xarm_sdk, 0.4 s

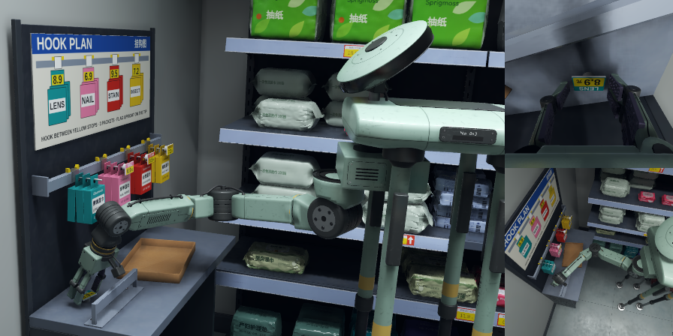R 875 38 31, 37 -18 -91, 45 90 0, 62. Base. Camera 372 1404 720, 5 -97 -23, -100 -7 5
arm.set_servo_cartesian([875.0, 37.9, 30.9, 179.8, 24.1, 153.5])
arm.set_gripper_position(436)
base.move(0.0, 0.0, 0.0)

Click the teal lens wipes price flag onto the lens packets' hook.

arm.set_servo_cartesian([877.4, 37.4, 25.6, 180.1, 24.1, 153.8])
arm.set_gripper_position(71)
base.move(0.1, 0.1, 0.0)
